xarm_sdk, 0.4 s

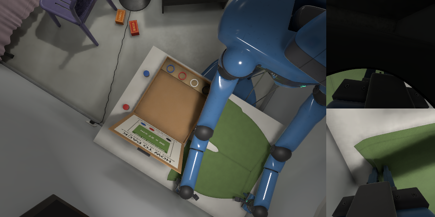R 697 -232 15, 0 0 -100, -96 28 0, 19. L 696 152 15, 1 0 -100, 96 -28 0, 26. Base. Camera 380 -441 1445, -5 -1 -100, -27 96 0
right.set_servo_cartesian([697.4, -231.6, 14.6, 180.0, 0.0, -106.3])
right.set_gripper_position(169)
left.set_servo_cartesian([695.9, 152.3, 15.3, 179.8, -0.4, 73.6])
left.set_gripper_position(233)
base.move(0.0, 0.0, 0.0)

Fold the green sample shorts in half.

right.set_servo_cartesian([695.0, -231.5, 9.1, 179.5, 0.2, -106.3])
right.set_gripper_position(52)
left.set_servo_cartesian([692.7, 153.7, 9.8, 180.0, 0.0, 73.9])
left.set_gripper_position(77)
base.move(0.2, 0.1, 0.0)
